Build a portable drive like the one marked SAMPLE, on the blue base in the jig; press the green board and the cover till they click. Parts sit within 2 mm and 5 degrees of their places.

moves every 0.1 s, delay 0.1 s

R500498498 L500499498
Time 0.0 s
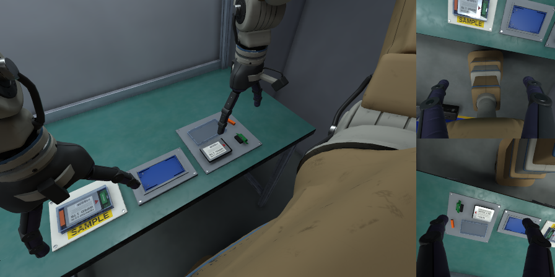C548 R521583344500600500429500430126t500426646i500574647e570491331 L453577279500600500571500570126t500575646i500426647e423495235

B503500498
B512499493
B522497487
B529496482
B532496480
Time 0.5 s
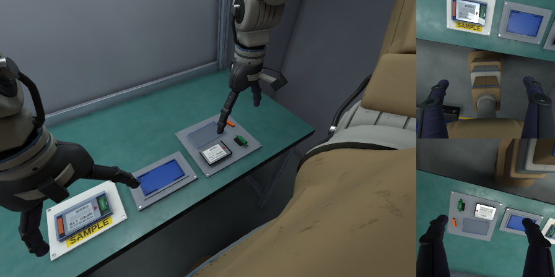C548 R520583345500600500429500430126t500426646i500574647e570491332 L453577280500600500571500571126t500575646i500426647e423495236

R500499499 B530497482
B524498486
B514499492
hold
hold
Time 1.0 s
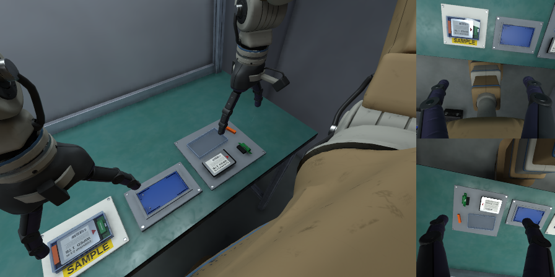C548 R521583344500600500429500430126t500426646i500574647e571491331 L454577279500600500571500570126t500575646i500426647e423494234

hold
hold
hold
hold
hold
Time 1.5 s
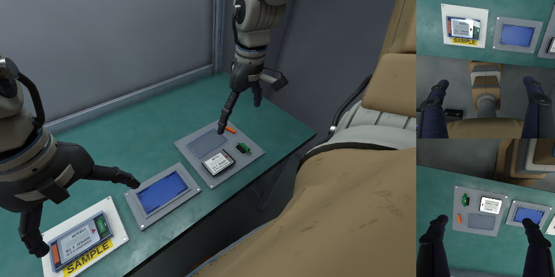C548 R521583344500600500429500430126t500426646i500574647e570491331 L453577279500600500571500570126t500575646i500426647e423495234

hold
hold
R502498501
R505498503501501501500
R508497506501502502500
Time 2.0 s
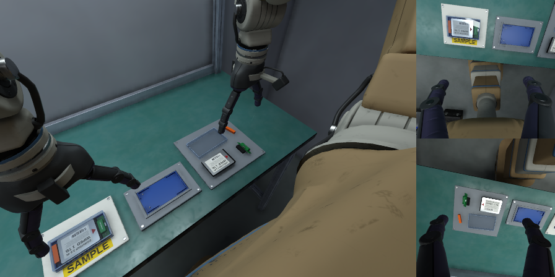C548 R522583346499600500428500430126t500426646i500574647e572492331 L453577279500600500571500570126t500575646i500426647e423495235

R511497508501502503500e514503495
R514497510502502504500e517503493
R517497510502502504500e521507494
R519499510501502505500e524511494
R520502510501502505500e525514494
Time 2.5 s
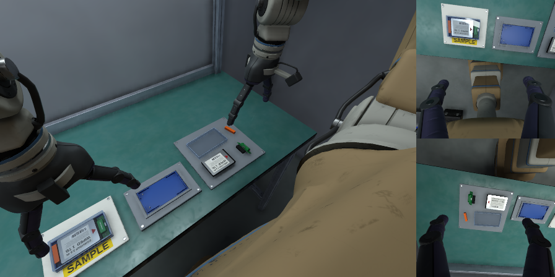C548 R531583352490600502426494433126t500426646i500574647e583495328 L453577279500600500571500570126t500575646i500426647e423495235

R519505508501501506500e526518494
R518509506500500507500e526522495
R516513503499498507500e524526496
R512517500499496507500e522531499
R507520496498494507500e519534501
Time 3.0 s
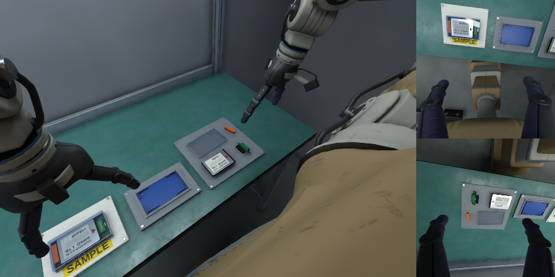C548 R538589355478597500429484431126t500426646i500574647e598509325 L453577279500600500571500570126t500575646i500426647e423495234

R501523494498492508500e515536503
R494525491498489508500e509538507
R488525489498486507500e504538511
R483526487499483506500e498537514
R479524486500480505500e492533517
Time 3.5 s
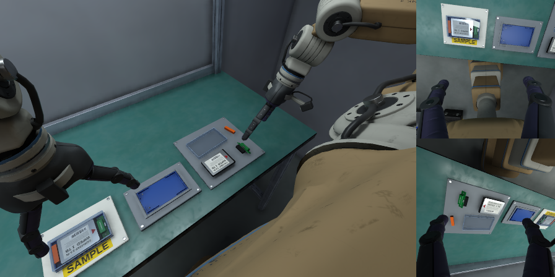C548 R533603351465593489450472418126t500426646i500574647e602528328 L453577279500600500571500570126t500575646i500426647e422495234

R477521486501478505500e485530519
R476518487503477504500e482524520
R478515489504476502500
R480512491506475500500e476513520
R484509494507475499500e475504519 Le501499501
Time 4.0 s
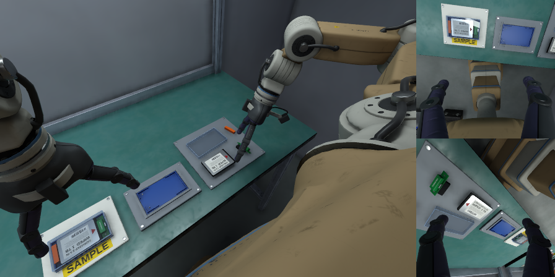C548 R520614344469592478497476403126t500426646i500574647e592541339 L453578279500600500571500570126t500575646i500426647e423495234

R487506498508475498500e475498518
R491503503510475497500e474492516 L500499498e502501500
R496501506510477495500e476488514 Le502502501
R500498509510480494500e480486512
R503496511510482494500e481483508
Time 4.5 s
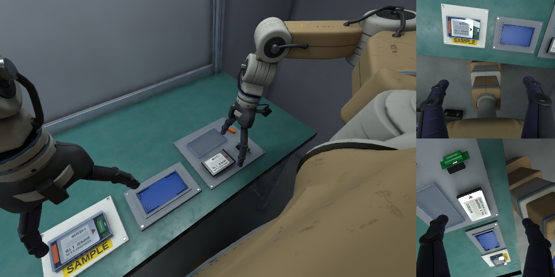C548 R518616348485598484537491407126t500426646i500574647e580536346 L453577279500600500571500570126t500575646i500426647e423495234

R505494513510484494500e484484506
R506493514509487494500e485484504
R506493513508489494500e486483503
R506492512507491494500e489488503
R506492510506493495500e490490502
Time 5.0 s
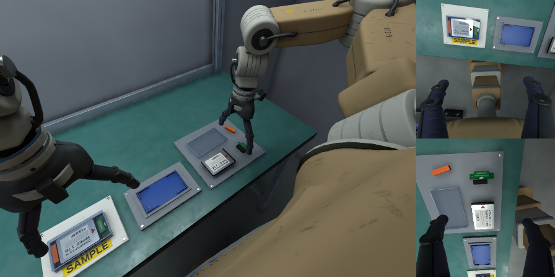C548 R522613356496600496555498416126t500426646i500574647e573527348 L453577279500600500571500570126t500575646i500426647e423494234

R505494507504495496500e494491501
R503496503503497498500e496494500
R502497500
hold
hold
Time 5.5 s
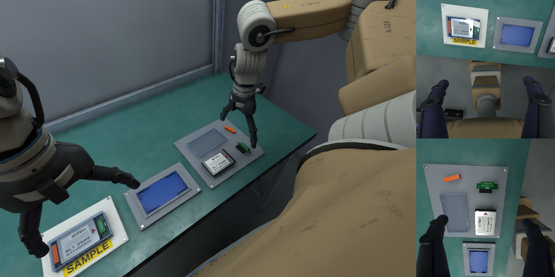C548 R523611358500600500559500419126t500426646i500574647e572525348 L453577279500600500571500570126t500575646i500426647e423495234

hold
hold
hold
R500497497
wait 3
R501498499t500510500i500490500 L496499494
R504499501499499501500t500512500i500488500 L492499489
